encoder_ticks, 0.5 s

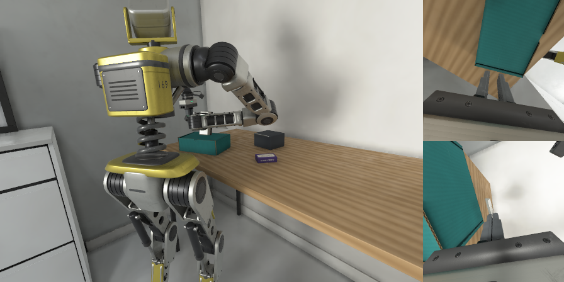R joints 51 25 -104 125 -33 -106 9, 404 -56 151, 98 -3 -20, 20 -4 98, 0. L joints 90 30 -95 91 89 -84 -39, 480 115 159, 2 -1 -100, -99 17 -2, 18. Torso joints 425. Base. Camera -561 -407 326, 90 35 -25, 34 -94 -6
2634,2331,861,3466,1674,838,2145,0,3067,2394,965,3081,3056,1097,1604,18,425,0,0,2048

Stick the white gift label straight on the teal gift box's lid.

2498,2182,975,3336,1589,880,2030,0,3067,2394,965,3080,3057,1096,1604,18,425,0,0,2048
